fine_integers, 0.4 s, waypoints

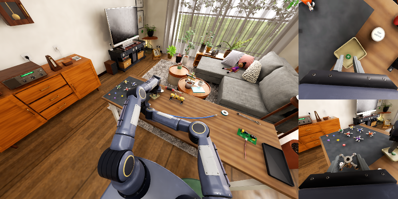R 501 439 78, 45 79 -41, 87 -49 0, 52. L 712 386 30, 17 10 -98, 52 -85 0, 29. Camera 45 73 736, 60 33 -72, 50 -87 2
50143,43877,7785,-19492,-11414,-12597,5162,71159,38572,3039,-29564,-8353,-2917,2940

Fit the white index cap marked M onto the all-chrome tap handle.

50119,43848,7770,-19491,-11419,-12595,4183,67668,38432,5737,-28923,-11214,-1803,2940
